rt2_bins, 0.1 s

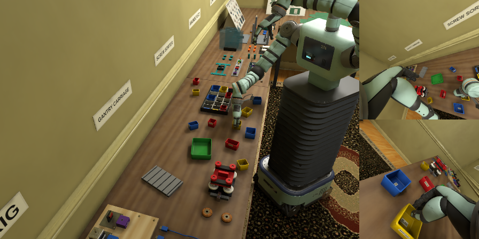R 546 -43 37, 0 0 -100, 69 73 0, 0, tips 13 32 104, 20 44 105, 5 44 105. L 469 -9 514, 0 0 -100, -100 0 0, 81, tips 13 10 103, 18 -89 104, 3 -90 105. Base. Camera 1332 927 985, -33 -73 -59, -89 45 -4

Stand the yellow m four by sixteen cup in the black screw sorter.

0 128 128 136 128 128 128 255 128 129 128 128 127 128 128 127 128 128 128 128 128 128 128 0 128 128 128 128 128 128 128 128 128 128 128 128
